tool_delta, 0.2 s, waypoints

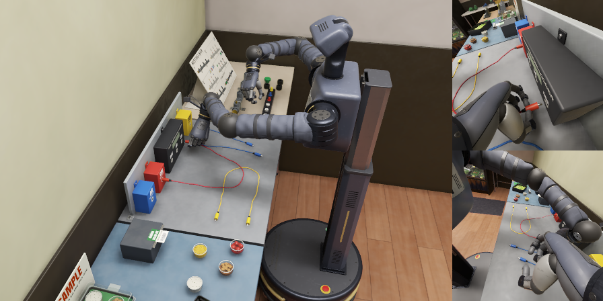R 145 936 1574, 34 91 -23, -56 0 -83, 14, tips 17 26 107, 17 68 107, 6 44 74, -10 40 66, -21 39 60. L -159 1092 1466, -35 92 17, 11 -14 98, 2, tips 19 -34 106, 21 -57 107, 6 -45 63, -10 -43 56, -22 -42 50. Base. Camera 1985, 0 61 79, 100 0 0

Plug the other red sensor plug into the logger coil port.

R500500500500500500501t500500499i500500500m500499500r500500500l500500501 L513501506500500499499t501491495i500510494m500500500r500501500l501500500 B500500499
